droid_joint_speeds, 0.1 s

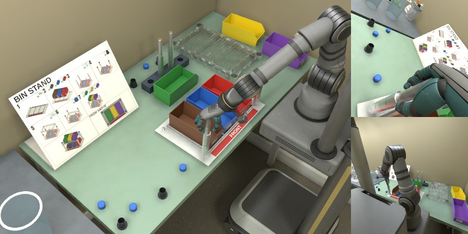R joints -90 11 -23 114 -30 27 54, 260 406 167, -1 -1 -100, 78 62 -2, 25, tips 13 21 104, 18 58 105, 3 58 105. Torso joints 580. Base. Camera -198 1104 1146, 44 -51 -74, -75 -66 1

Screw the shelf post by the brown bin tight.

[1.47, 0.00, 1.16, -0.03, 2.29, -0.09, -3.46, 0.69, 0.000, 0.000, 0.000, 0.000, 0.000, 0.000, 0.000, 0.000, 0.000, 0.000, 0.000, 0.000, 0.00]
